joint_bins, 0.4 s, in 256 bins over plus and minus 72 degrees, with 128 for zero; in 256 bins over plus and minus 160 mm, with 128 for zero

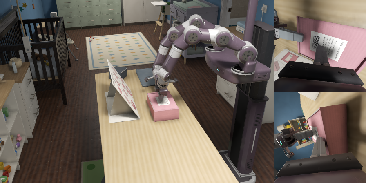R joints 16 61 47 54 -106 -70 -71, 469 -95 85, 12 90 -41, -5 -41 -91, 0. L joints -14 57 15 82 51 30 -34, 488 -6 95, -1 -40 -92, 3 92 -40, 0. Torso joints 849. Base. Camera 878 1502 961, -14 -87 -47, -98 17 -4

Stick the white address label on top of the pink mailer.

128 128 128 128 128 128 128 0 118 136 123 119 123 129 143 0 128 128 128 128
